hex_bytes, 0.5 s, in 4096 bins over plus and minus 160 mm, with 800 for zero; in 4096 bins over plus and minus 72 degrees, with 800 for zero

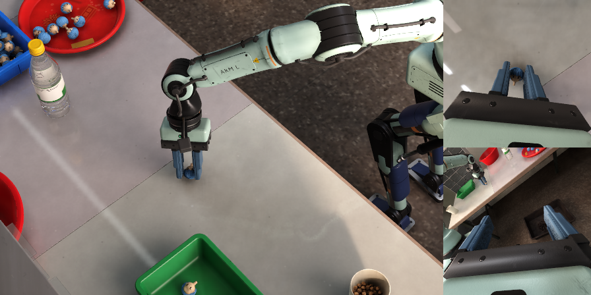R 379 1082 1524, -76 41 -50, -40 32 86, 94. L -104 1304 828, 1 94 -33, -99 6 12, 28. Camera 1333, -2 83 56, 100 3 0

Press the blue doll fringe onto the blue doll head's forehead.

80080080080080080000082C7FE79C800800800C1C
